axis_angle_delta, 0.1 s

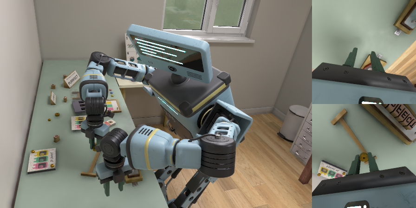R 503 -29 99, 0 -1 -100, -57 82 -1, 23. L 519 226 109, 0 0 -100, -100 -3 0, 40. Base. Camera 754 797 803, -48 -73 -48, -86 49 10

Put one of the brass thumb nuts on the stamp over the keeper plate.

right position: -4.0 4.9 0.5; rotation: 0.04 0.02 1.00 13.0; gripper: 1.9
left position: 0.2 0.2 -0.3; rotation: 0.43 -0.89 0.13 0.4
base: 0.0 0.0 0.0
